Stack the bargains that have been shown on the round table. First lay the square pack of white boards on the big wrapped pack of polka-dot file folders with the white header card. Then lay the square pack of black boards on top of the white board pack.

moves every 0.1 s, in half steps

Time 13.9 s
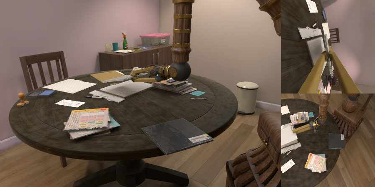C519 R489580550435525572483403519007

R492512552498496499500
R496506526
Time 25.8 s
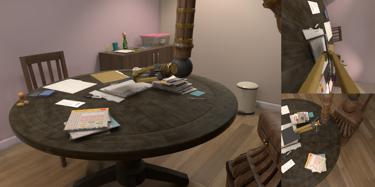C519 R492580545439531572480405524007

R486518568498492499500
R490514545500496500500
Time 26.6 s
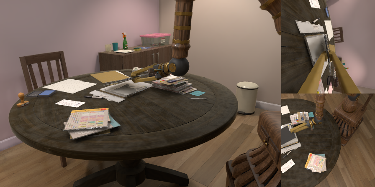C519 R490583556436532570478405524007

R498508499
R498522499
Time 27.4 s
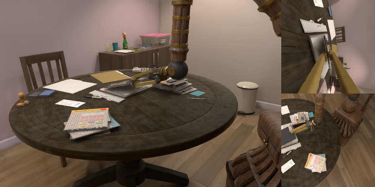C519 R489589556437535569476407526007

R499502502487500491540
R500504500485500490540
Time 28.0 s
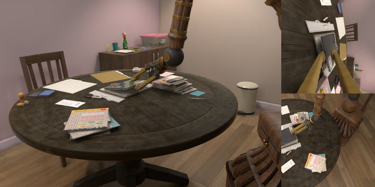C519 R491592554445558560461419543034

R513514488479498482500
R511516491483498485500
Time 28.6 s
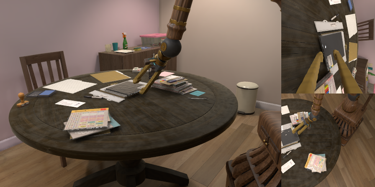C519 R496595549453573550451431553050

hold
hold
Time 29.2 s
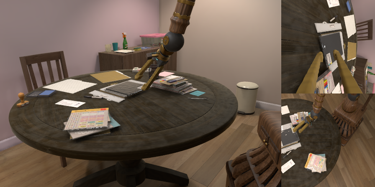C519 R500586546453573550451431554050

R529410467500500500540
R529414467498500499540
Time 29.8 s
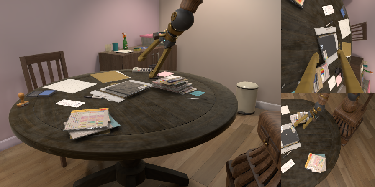C519 R507565538453573550451432554093

R500500500500500500540
R500500500500500500538
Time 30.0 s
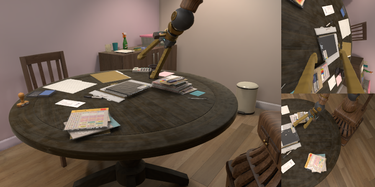C519 R507565538453573550451432554111

hold
hold
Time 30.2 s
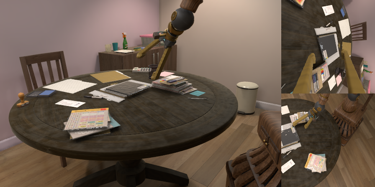C519 R507565538453573550451432554129

hold
hold
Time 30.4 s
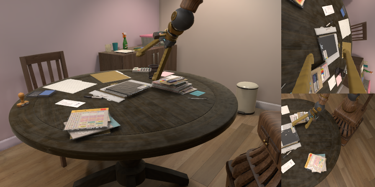C519 R507565538453573550451432554140

hold
hold
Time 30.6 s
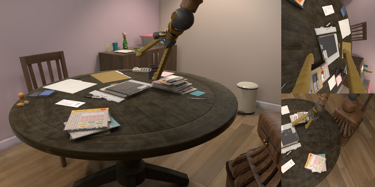C519 R507565538453573550451432554140

hold
hold
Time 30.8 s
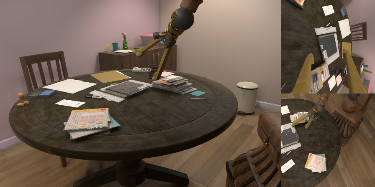C519 R507565538453573550451432554140

hold
hold
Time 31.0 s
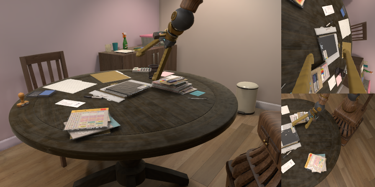C519 R507565538453573550451432554140

hold
hold
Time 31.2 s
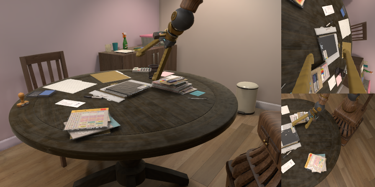C519 R507565538453573550451432554140

done
